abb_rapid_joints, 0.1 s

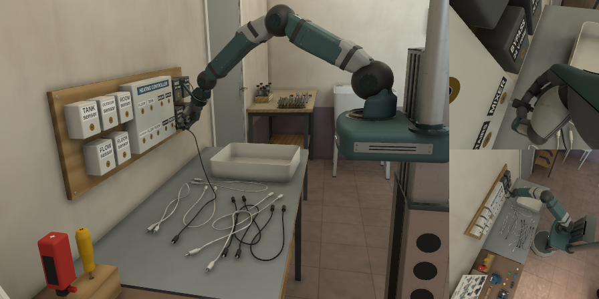R joints 16 50 78 21 95, 762 -165 244, 59 46 -66, 2 -83 -55, 2, tips 17 34 106, 18 57 108, 7 45 63. Torso joints 757. Base. Camera 173 1136 566, 28 -92 -28, -96 -28 -5
MoveAbsJ [15.8,50.4,77.7,21.5,94.8], vmax, fine, tool0;
g_MoveTo 1.8;
Set_thumb [17.3,34.0,106.2];
Set_index [18.4,57.0,107.6];
Set_middle [6.5,44.6,63.0];
Set_torso [756.9];
Set_base [0.0,0.0,0.0];

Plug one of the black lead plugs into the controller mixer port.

MoveAbsJ [15.7,51.1,76.7,21.4,95.5], vmax, fine, tool0;
g_MoveTo 0.2;
Set_thumb [17.7,39.6,103.4];
Set_index [19.4,50.3,104.0];
Set_middle [6.5,44.6,62.9];
